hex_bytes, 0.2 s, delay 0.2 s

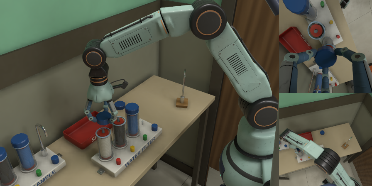R -145 583 753, 0 100 1, -14 1 -99, 50, tips 0 -33 146, 30 17 146, -28 16 146. Base. Camera 1619, -1 54 84, 100 2 0

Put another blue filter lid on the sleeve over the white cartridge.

7F880E81A800800800BF2800800800800800800800800800800800800
